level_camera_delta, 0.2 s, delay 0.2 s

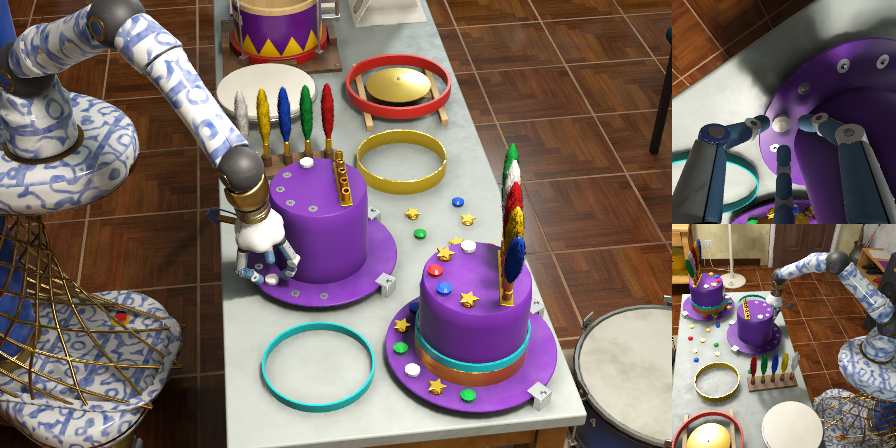R -144 1202 1330, 12 98 12, 79 -17 59, 38, tips 0 -27 147, 23 13 147, -23 13 146. Base. Camera 1260, -1 64 77, 100 2 0

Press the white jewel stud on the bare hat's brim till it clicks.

R499517500t500500500i500500500m500500500
